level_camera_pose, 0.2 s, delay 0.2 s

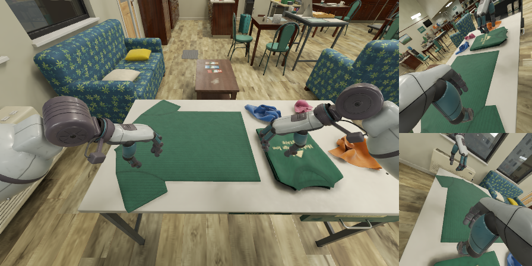R 279 443 360, 1 100 0, -91 1 42, 50, tips 22 22 153, 30 93 155, 6 93 154. L -180 442 325, 0 100 1, -70 1 -72, 49, tips 21 -24 153, 30 -93 154, 6 -93 154. Base. Head 0 45. Camera 1435, 0 71 71, 100 0 0
R570611340501600500409501542050t500500500i500500500m500500500 L455611331500600501430501428049t500500500i500500500m500500500 B500500500 E500500

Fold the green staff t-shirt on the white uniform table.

R561626339501600499402501518050t500501500 L450625322501600500420501440050t500501500i500499500
